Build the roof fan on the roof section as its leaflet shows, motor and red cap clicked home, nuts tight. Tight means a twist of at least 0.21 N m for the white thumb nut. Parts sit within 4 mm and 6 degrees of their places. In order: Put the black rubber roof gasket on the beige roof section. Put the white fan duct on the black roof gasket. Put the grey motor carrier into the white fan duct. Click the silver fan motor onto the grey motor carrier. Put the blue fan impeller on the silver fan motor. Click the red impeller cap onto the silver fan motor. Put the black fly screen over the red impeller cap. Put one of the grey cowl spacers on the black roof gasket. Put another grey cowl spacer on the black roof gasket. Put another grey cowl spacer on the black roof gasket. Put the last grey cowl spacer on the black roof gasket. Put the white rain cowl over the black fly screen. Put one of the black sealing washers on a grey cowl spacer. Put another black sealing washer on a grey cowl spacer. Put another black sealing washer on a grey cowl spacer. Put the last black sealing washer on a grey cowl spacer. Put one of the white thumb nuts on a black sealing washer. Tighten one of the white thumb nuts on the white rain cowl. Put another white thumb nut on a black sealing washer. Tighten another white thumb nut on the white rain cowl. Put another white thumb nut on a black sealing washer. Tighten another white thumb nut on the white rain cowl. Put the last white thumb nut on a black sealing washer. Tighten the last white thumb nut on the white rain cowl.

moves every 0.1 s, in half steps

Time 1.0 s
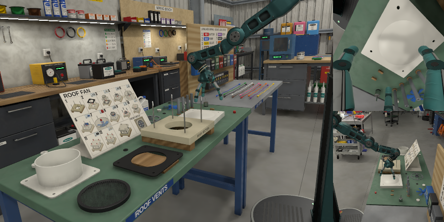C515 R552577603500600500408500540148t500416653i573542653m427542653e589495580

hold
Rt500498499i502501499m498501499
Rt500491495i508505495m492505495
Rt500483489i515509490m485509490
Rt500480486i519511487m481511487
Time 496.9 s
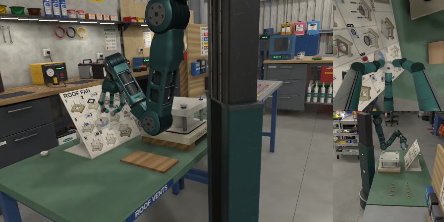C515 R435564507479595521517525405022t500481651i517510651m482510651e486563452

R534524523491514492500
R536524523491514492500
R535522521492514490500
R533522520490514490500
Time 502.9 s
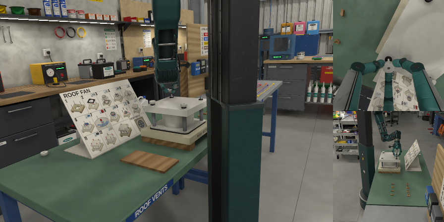C515 R500555556499600499445499417022t500481651i517510652m483510651e496524482

R506506499
R502508498
R500510500
R500512500
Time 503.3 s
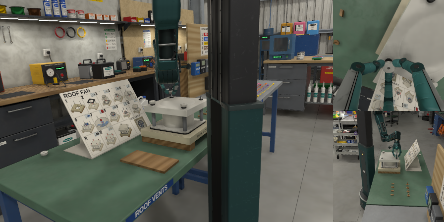C515 R501557556499600499445499417022t500481651i517510652m483510651e497524481

R500512498
R500510498
R500500500 B500500500
Rt500524486i469481477
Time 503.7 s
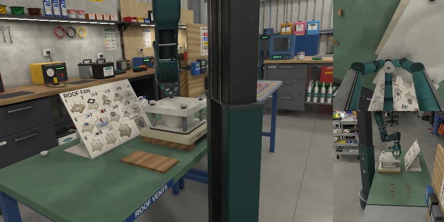C515 R501558556499600499445499417022t500481651i517510652m483510651e497524481

hold
hold
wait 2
R500498500
R496490499500500502500
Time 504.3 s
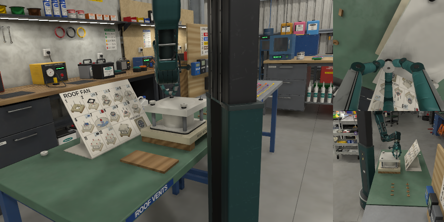C515 R501557556499600499445499417022t500481651i517510652m483510651e497524481

R490482500
R486480499
R484484501
R488492500
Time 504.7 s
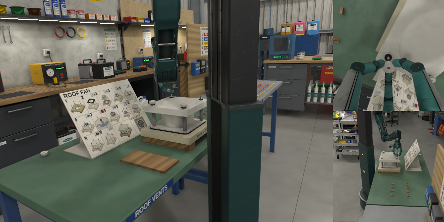C515 R498554556499600499445498417022t500481651i517510652m483510651e496523482

hold
R500500500
hold
hold
R504500501
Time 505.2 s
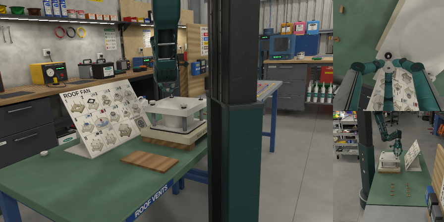C515 R498554556499600499445498417022t500481651i517510652m483510651e495523483

R508502499
R512504500
R513506498
R511506498
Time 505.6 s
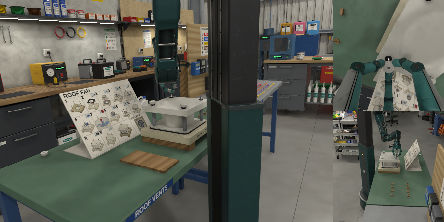C515 R500555556499600499445498417022t500481651i517510652m483510651e496523482

R508504499
R506506501
R502510500
R500512500
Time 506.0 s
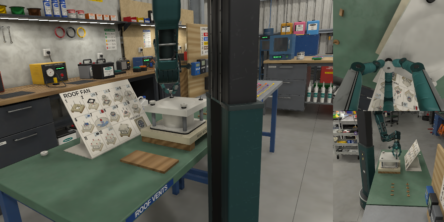C515 R501556556499600499445498417022t500481651i517510652m483510651e497524482

R500512498
R500510498
R500510500
R500514500
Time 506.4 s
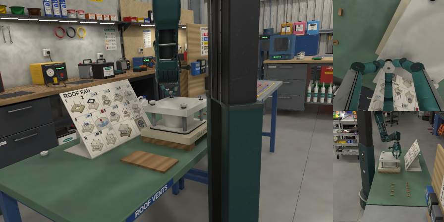C515 R501558556499600499445498417022t500481651i517510652m483510651e497524481

R500498500
hold
hold
hold
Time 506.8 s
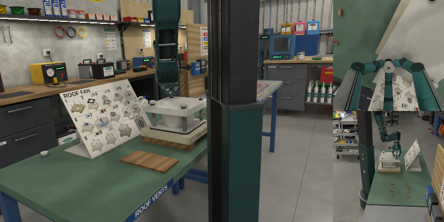C515 R501558556499600499445498417022t500481651i517510652m483510651e497524481

hold
hold
R496492499
R490482500
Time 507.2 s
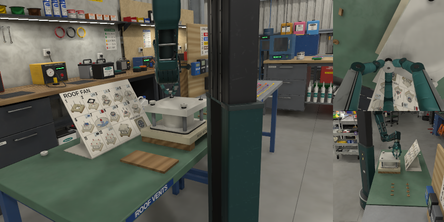C515 R500556556499600499445498417022t500481651i517510652m483510651e497524481

R484482499
R484486501
R488492500i469481477m533482475
Ri469481477m533482475
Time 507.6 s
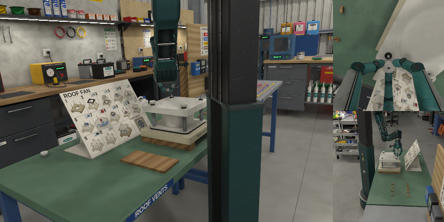C515 R498554556499600499445498417022t500481651i517510652m483510651e496523483

R500500500498500502500i469481477m533482475
Ri469481477m533482475
R502498500500500500500i469480477m533482475
Ri469480477m533482475
R504502499i469480477m533482475
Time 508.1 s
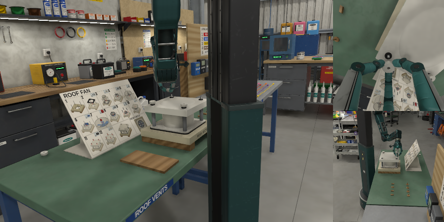C515 R498554556498600498445498417022t500481651i517510652m483510651e496523483

R508504499i469480477m533482476
R511504498i469480477m533482476
R511504498500500498500i469480477m533482475
R510504500i469480477m533482475
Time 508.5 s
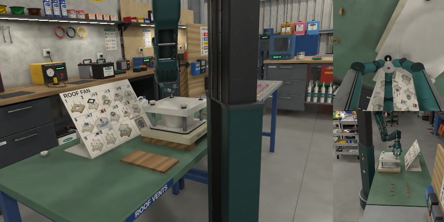C515 R500554556499600498445498417022t500481651i517510652m483510651e496523482

R508504499i469480476m533482475
R504506499i469480477m533482476
R502510500i469480477m533482476
R502512500i469480477m533482476
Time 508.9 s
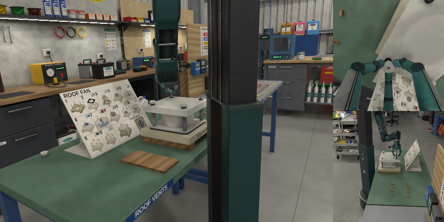C515 R501556556499600498445498417022t500481651i517510652m483510651e497524482

R500512500i469480476m533482475
R500510500i469480476m533482475
R500510498t501524487i469480477m533482476
R500514498i469480477m533482476
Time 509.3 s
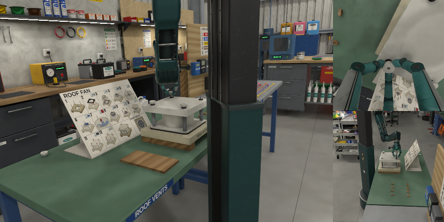C515 R501558556499600499445498417022t500481651i517510652m483510651e497524481

R500500502i469480477m533482476
R502490502i469480476m533482475
Ri469480476m533482475
Ri469480476m533482475
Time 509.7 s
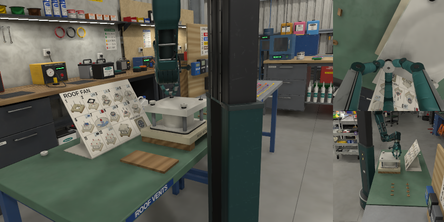C515 R501558556499600498445498417022t500481651i517510652m483510651e497524481

Ri469480477m533482475
Ri469480477m533482475
R500498500i469480476m533482475
R496492499i469480476m533482475
R492482499i469480476m533482475
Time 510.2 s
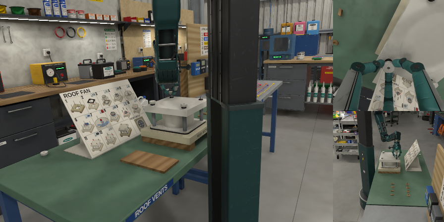C515 R501557556499600498444498417022t500481651i517510652m483510651e497524481

R486480499i469480477m533482476
R482484501i469480477m533482476
R486490499i469480477m533482476
Ri469480477m533482476
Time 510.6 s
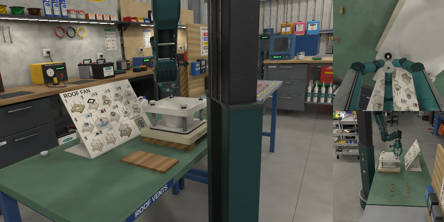C515 R498553556499600498445498417022t500481651i517510652m483510651e495523483

Rt501524486i469480477m533482476
R502500500t501524486i469480477m533482476
Rt501524486i469480477m533482476
Rt501524486i469480476m533482475
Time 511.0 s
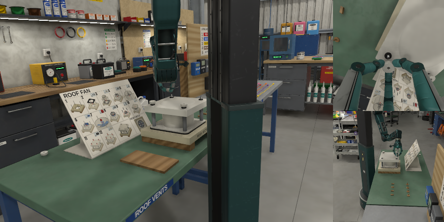C515 R498553556499600498445498417022t500481651i517510652m483510651e495523483

R502502500t501524486i469480476m533482475
R506502499502500498500t501524486i469480477m533482476
R509504498t501524486i469480477m533482476
R510504500t501524486i469480477m533482476
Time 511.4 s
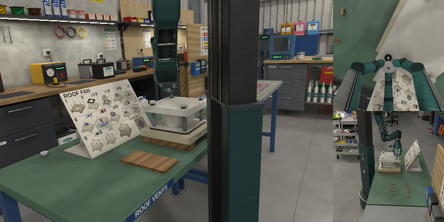C515 R499554556500600499445499417022t500481651i517510652m483510651e496524482

R510504500t501524486i469480477m533482476
R510504500t501524486i469480477m533482476
R508506499t501524486i469480477m533482476
R504510499t501524486i469480477m533482476
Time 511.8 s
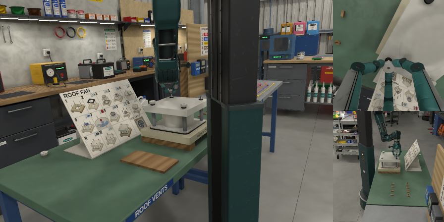C515 R501555556500600499445499417022t500481651i517510652m483510651e497524482

R500512500t501524486i469480477m533482476
R500512500t501524486i469480477m533482476
R500510498t501524486i469480477m533482476
R500510498t501524486i469479477m533482476
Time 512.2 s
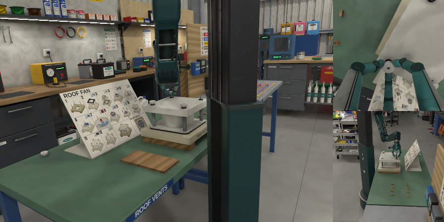C515 R501557556500600499445499417022t500481651i517510652m483510651e497524481

R500512500t501524486i469479477m533482476
R500500500i469479477m533482476
Ri469479477m533482476
Rt501524486i470479476m533482475
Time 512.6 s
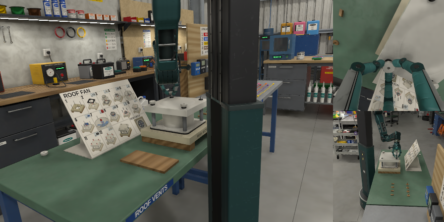C515 R501558556500600499445499417022t500481651i517510652m483510651e497524481

Rt501524486i469479476m533482475
Ri469479477m533482476
Ri469479477m533482476
Rt501524486i469479476m533482475
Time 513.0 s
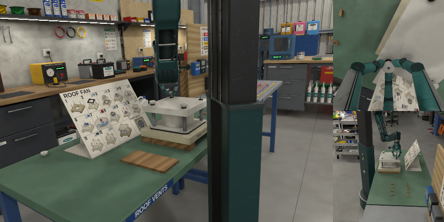C515 R501558556500600499445499417022t500481651i517510652m483510651e497524481

R498492502t501524486i469479476m533482475
R492484501t501524486i469479476m533482476
R486480499t501524486i469479476m532482476
R482482501t501524486i469479476m532482476
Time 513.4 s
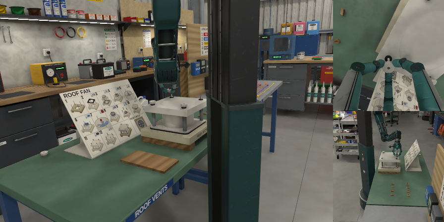C515 R499555556500600499445499417022t500481651i517510652m483510651e496524482

R486488501t501524486i469479476m532482476
Rt501524486i469479476m532482476
Rt501524486i469479476m532482476
Rt501524486i469479476m532482476
Rt501524486i469479476m532482476
R504500499t501524486i469479476m532482476
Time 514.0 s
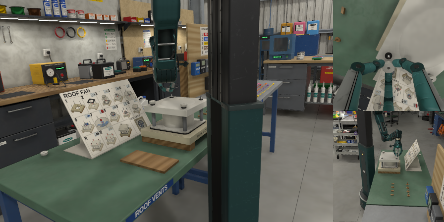C515 R498553556500600499445499417022t500481651i517510652m483510651e495523482

R508502499t501524486i469479476m532482476
R511504498t501524486i469479476m532482476
R511506498498500500500t501524486i469479476m532482476
R510504500t501524486i469479476m532482476
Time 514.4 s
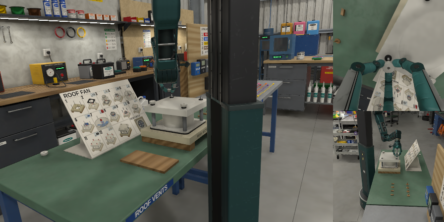C515 R500554556500600499445499417022t500481651i517510652m483510651e496524482

R510504500t501524486i469479476m532482476
R508506499t501524486i469479476m532482476
R504508499t501524486i469479476m532482476
R502510498t501524486i469479476m532482476
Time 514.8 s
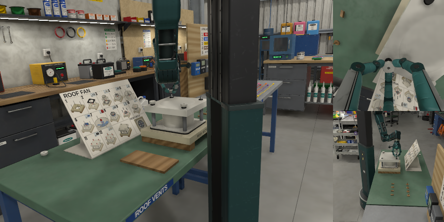C515 R501556556500600498445499417022t500481651i517510652m483510651e497524482

R500512500t501524486i469479476m532482476
R500512500t501524486i469479476m532482476
R500512498t501524486i469479476m532482476
R500514498i469479476m532483477
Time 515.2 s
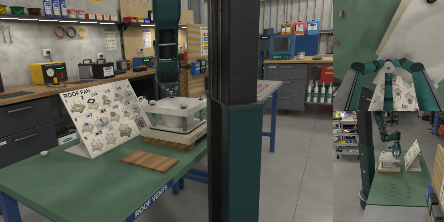C515 R501557556500600499445499417022t500481651i517510652m483510651e497524481

R500518498t501524486i469479476m532483477
R500500500t501524486i469479476m532483477
Rt501524486i469479476m532483477
Rt501525486i469479476m532483477
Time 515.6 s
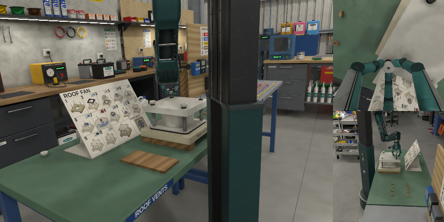C515 R502557556500600499445499417022t500481651i517510652m483510651e497524481

Rt501524486i469479476m532483477
Rt501524486i469479476m532483477
Rt501525486i469479476m532483477
R498500498t501525486i469479476m531483477
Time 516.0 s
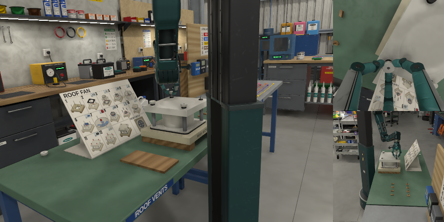C515 R502557556500600499445499417022t500481651i517510652m483510651e497524481

R496500497t501525486i469479475m531483477
Rt501525486i469478475m531483477
R498504498t501525486i469478475m532483477
R500508498t501525486i469478476m531483478
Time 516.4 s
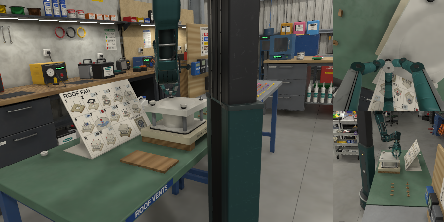C515 R501557556500600499445499417022t500481651i517510652m483510651e497524481

R500512498t501525486i469478476m531483478
R500516498t501525486i469478476m531483478
R500514498t501525486i469479476m532483478
R502510498t501525486i470479476m532482477
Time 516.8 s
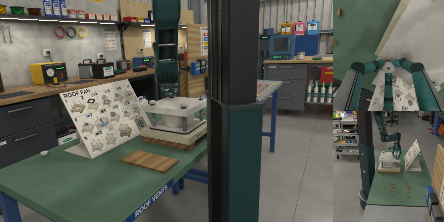C515 R501560556500600499445499417022t500481651i517510652m483510651e497525480

Rt501524486i469478476m532483477
Rt501525486i470479476
R500500500t501525486i470479476
Rt501525486i470479476
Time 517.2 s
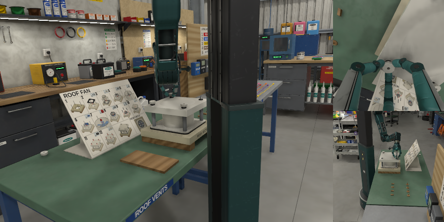C515 R501559556500600499445499417022t500481651i517510652m483510651e497524480

Rt501525486i470478476
Rt501524486i469478475
Rt501525486i469478476
Rt501525486i470478476
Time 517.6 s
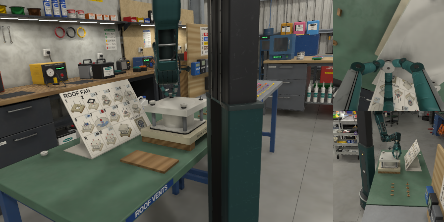C515 R501559556500600499445499417022t500481651i516510652m483510651e497524480

R502502498500518500500t501525486i470478476
R502502498500554500500t501525486i470478476
R502502498500580500500t501525486i470478476
R502502498500590500500t501525486i470478476
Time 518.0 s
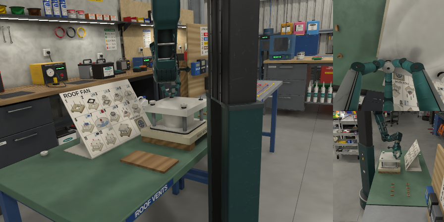C515 R501559556499600499419499441022t500481651i516510652m482510651e495523484

R502502498498592500500t501525486i470478476
R502502498498592500500t501525486i470478476
R502502498500576500500t500514494i482487489m519489490
R502500498500542500500t500501499i498499499m502499499
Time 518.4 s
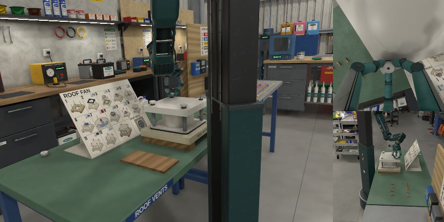C515 R501559556499600500400499502022t500481651i517510652m482510651e493517492

R502502500498510500500t500499500i501500500m499500500
R502502500500488498500t500498500m499500500
R500502500500464498500t500498500i501501500m499500500
R500502500500436500500t500497500i501501500m499501500
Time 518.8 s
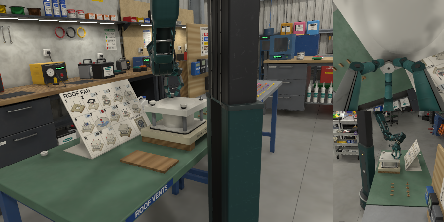C515 R501559556500600500400500501027t500479651i519511652m480512652e493517492

R500502500500418500500t500497500i502501500m498501500
R502500500502412500500i502501499m498501499
R500498498502414500500
R500498498502414500500t500499500i503501500m499501500
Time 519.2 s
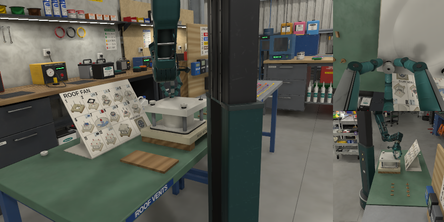C515 R501560556500600500423500437032t500476651i521512651m478513651e495523483

R500500500500414500500t500498501m499501501
R500500500500414500500
R500500500502428500500t500503501i497498501m502499501
R502500500502460500500i492496501m507496501
